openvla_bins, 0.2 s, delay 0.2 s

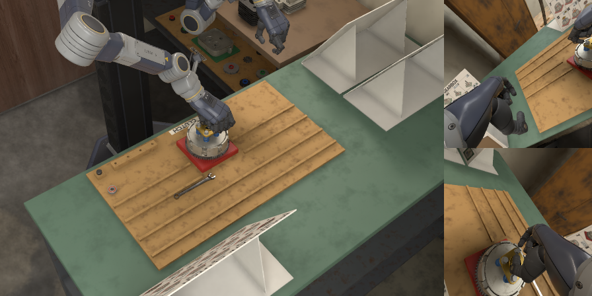R -17 -57 1615, -1 66 75, 94 25 -21, 9, tips 17 30 107, 18 64 108, 6 43 74, -10 40 66, -21 40 59. L 141 -302 1705, -3 65 76, -62 -61 50, 24, tips 16 -20 106, 16 -74 108, 6 -44 74, -10 -40 66, -22 -39 59. Base. Camera 1303, 3 -65 -76

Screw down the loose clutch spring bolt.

129 128 128 130 86 77 24 128 128 128 128 128 128 128 128 128 128 128 128 128 128 128 128 128 128 128 128 128 65 128 128 128 128 128 128 128 128 128 128 128 128 128 128 128 128 128 128
